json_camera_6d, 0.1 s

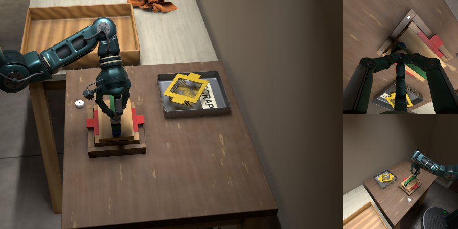R -162 -4 1445, -2 76 65, -34 -61 71, 9, tips 0 -14 153, 11 6 151, -10 6 152. Base. Camera 1061, 2 -77 -64
{"arm": {"position": [-0.162, -0.004, 1.445], "rotation": [-0.941, 0.204, -0.269, -0.337, -0.613, 0.715], "gripper": 0.009, "thumb": [0.000, -0.014, 0.153], "index": [0.011, 0.006, 0.151], "middle": [-0.010, 0.006, 0.152]}, "base": [0.000, 0.000, 0.000]}

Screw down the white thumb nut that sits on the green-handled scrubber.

{"arm": {"position": [-0.162, -0.005, 1.445], "rotation": [-0.938, 0.207, -0.278, -0.346, -0.609, 0.713], "gripper": 0.014, "thumb": [0.000, -0.013, 0.152], "index": [0.015, 0.008, 0.154], "middle": [-0.014, 0.008, 0.154]}, "base": [0.000, 0.000, 0.000]}
